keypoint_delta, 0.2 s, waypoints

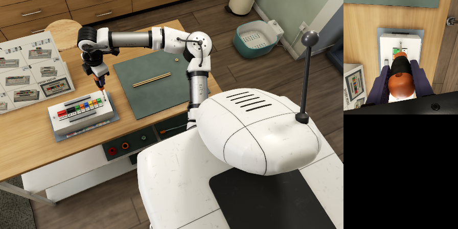R -228 877 580, -1 100 -2, 65 -1 -76, 31. Base. Camera 1118, 7 89 44, 100 -8 0

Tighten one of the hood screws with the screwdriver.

R501502500509500495492500506 B500500500
